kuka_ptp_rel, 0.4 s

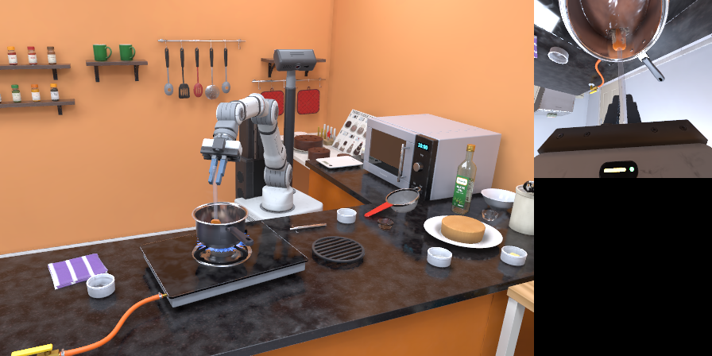R joints 49 30 57 4 49 -7, 565 -563 316, 50 -49 -71, 70 72 0, 11. Torso joints 381. Base. Camera 1650 -1088 740, -79 51 -33, 54 84 2

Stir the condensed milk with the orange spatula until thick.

PTP_REL {A1 -2.74, A2 -7.32, A3 11.53, A4 -2.41, A5 -4.38, A6 3.45}
GRIP(0.0)
